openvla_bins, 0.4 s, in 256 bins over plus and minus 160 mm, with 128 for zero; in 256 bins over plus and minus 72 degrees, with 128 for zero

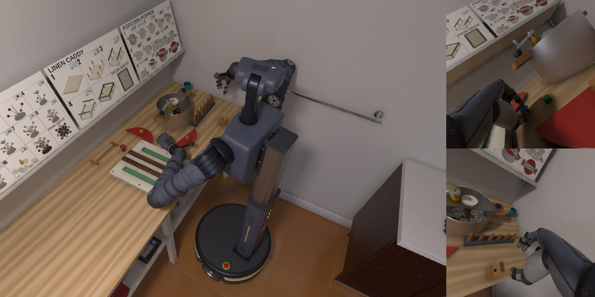R -5 -340 1591, -7 66 74, -43 -69 58, 45, tips 15 17 124, 24 77 125, 6 77 125, -10 40 66, -21 39 59. L -359 -44 1633, -48 12 87, 46 88 13, 6, tips 16 -32 124, 16 -61 126, 6 -45 63, -10 -43 56, -22 -42 51. Base. Camera 2090, 7 -66 -75

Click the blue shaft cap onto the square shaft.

128 128 128 128 128 128 119 128 128 128 128 128 128 128 128 128 128 128 128 128 128 128 131 130 126 114 137 120 54 127 135 128 127 123 128 128 130 133 128 130 133 128 129 131 128 128 128
